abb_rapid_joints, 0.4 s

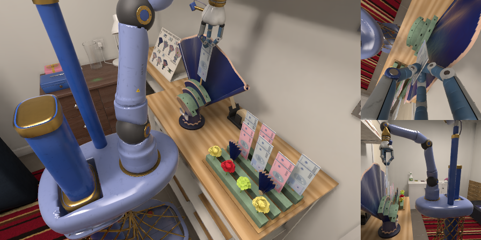R joints -44 9 -36 74 17 97 13, 464 149 464, -2 20 -98, 100 -2 -3, 0, tips 0 -8 146, 6 4 146, -5 5 145. Torso joints 594. Base. Camera -1 -509 754, 34 68 -65, 88 -47 -2
MoveAbsJ [-44.4,8.7,-35.5,74.3,16.5,96.7,12.8], vmax, fine, tool0;
g_MoveTo 0.0;
Set_thumb [0.0,-7.7,146.3];
Set_index [6.1,4.0,145.9];
Set_middle [-5.2,4.9,145.3];
Set_torso [593.7];
Set_base [0.0,0.0,0.0];

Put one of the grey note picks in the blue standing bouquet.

MoveAbsJ [-44.9,9.0,-35.5,75.1,16.6,95.1,15.2], vmax, fine, tool0;
Set_thumb [0.0,6.0,138.8];
Set_index [-6.7,-6.1,136.5];
Set_middle [8.7,-5.2,135.5];
